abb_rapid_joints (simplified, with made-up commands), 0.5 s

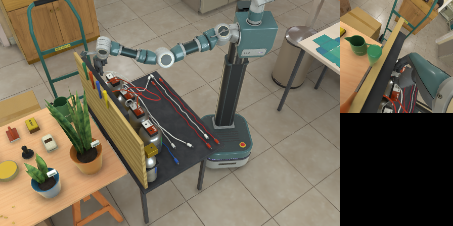R joints 58 67 56 40 -47 -100 64, 151 -840 1079, 25 3 -97, -88 -41 -24, 12, tips 13 33 124, 23 59 125, 7 61 125, -10 43 56, -22 42 51. Torso joints 736. Base. Camera 1501 -564 2334, -64 5 -77, 7 100 1
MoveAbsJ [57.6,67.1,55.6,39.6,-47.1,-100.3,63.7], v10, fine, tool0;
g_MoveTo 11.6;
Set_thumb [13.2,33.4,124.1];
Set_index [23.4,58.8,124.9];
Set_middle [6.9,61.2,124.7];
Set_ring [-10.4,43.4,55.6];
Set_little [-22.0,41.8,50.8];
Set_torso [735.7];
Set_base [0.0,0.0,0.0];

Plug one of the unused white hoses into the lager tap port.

MoveAbsJ [61.9,68.6,50.8,34.9,-46.3,-99.0,66.2], v40, fine, tool0;
g_MoveTo 0.0;
Set_thumb [20.1,66.5,109.1];
Set_index [21.3,43.8,118.1];
Set_middle [5.0,45.2,116.8];
Set_ring [-10.7,43.1,55.4];
Set_little [-21.6,41.7,50.8];
Set_base [0.0,-0.1,0.0];
